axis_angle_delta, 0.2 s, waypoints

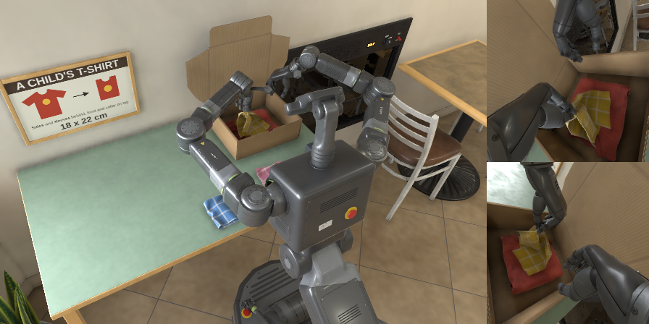R 592 -224 176, 1 1 -100, 77 64 1, 32, tips 15 24 125, 21 70 125, 4 70 125, -12 71 122, -27 73 110. L 589 -72 147, 0 0 -100, -77 64 0, 0, tips 14 -45 124, 22 -50 126, 4 -46 125, -13 -47 121, -28 -49 109. Base. Camera -522 639 1157, 59 -38 -71, -50 -87 4

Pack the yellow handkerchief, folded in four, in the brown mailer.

right position: -0.8 1.4 -1.4; rotation: -0.10 0.37 -0.92 1.3; gripper: 3.2; thumb: 0.0 0.0 0.0; index: 0.0 0.0 0.0; middle: 0.0 0.0 0.0; ring: 0.0 0.0 0.0; little: 0.0 0.0 0.0
left position: 0.0 0.0 0.0; rotation: -0.10 -0.18 0.98 0.4; gripper: 0.1; thumb: 0.3 -1.4 -0.6; index: -0.2 1.0 -0.4; middle: 0.0 0.4 -0.2; ring: 0.0 0.0 0.0; little: 0.0 -0.1 0.0
base: 0.0 -0.1 0.0
